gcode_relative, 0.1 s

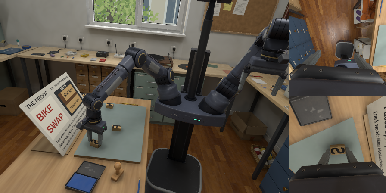R 567 -435 46, 0 0 -100, -9 -100 0, 49. L 443 219 414, 0 0 -100, 0 -100 0, 110. Base. Camera 1176 -52 667, -87 -21 -45, -28 96 8

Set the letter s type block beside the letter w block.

T1 G91 G1 X-0.5 Y-0.5 Z9.4 A0.0 B0.0 C0.0 S46.3
